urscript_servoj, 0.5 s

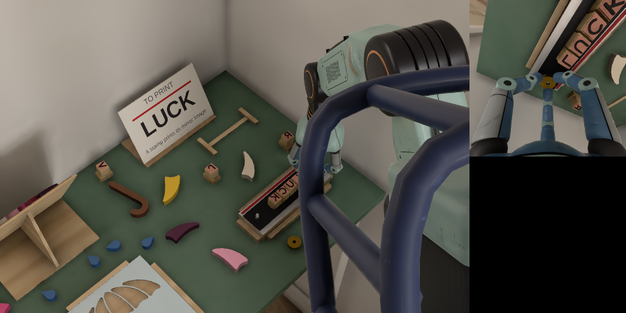R joints 24 37 102 5 35 -34, 447 -207 46, 0 0 -100, 99 10 0, 21, tips 0 -18 146, 17 9 146, -15 9 146. Torso joints 286. Camera -45 441 1152, 45 -39 -80, -65 -76 1
servoj([0.4170, 0.6402, 1.7797, 0.0871, 0.6059, -0.5869])
rq_move(218)
set_thumb([0.000, -0.018, 0.146])
set_index([0.017, 0.009, 0.146])
set_middle([-0.015, 0.009, 0.146])
set_torso([0.286])

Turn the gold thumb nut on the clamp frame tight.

servoj([0.4178, 0.6406, 1.7792, 0.0910, 0.6056, 0.0327])
rq_move(245)
set_thumb([0.000, -0.004, 0.139])
set_index([0.000, 0.001, 0.137])
set_middle([0.002, -0.002, 0.136])
